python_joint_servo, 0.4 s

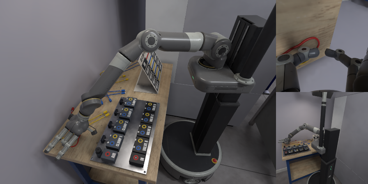R joints -13 75 23 59 -42 15 -29, 837 396 37, 51 36 -78, 17 85 50, 13, tips 0 -19 158, 30 121 160, 0 17 160, -30 119 162. Torso joints 867. Base. Camera 430 793 747, 6 -76 -65, -100 -6 -2
arm.servo_j([-0.232, 1.301, 0.408, 1.031, -0.736, 0.268, -0.500])
arm.gripper.move(0.013)
arm.move_thumb(0.000, -0.019, 0.158)
arm.move_index(0.030, 0.121, 0.160)
arm.move_middle(0.000, 0.017, 0.160)
arm.move_ring(-0.030, 0.119, 0.162)
torso.move(0.867)
base.move(0.000, 0.000, 0.000)

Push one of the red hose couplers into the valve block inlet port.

arm.gripper.move(0.014)
arm.move_thumb(0.000, -0.020, 0.158)
arm.move_index(0.030, 0.125, 0.157)
arm.move_middle(0.000, 0.018, 0.160)
arm.move_ring(-0.030, 0.125, 0.157)
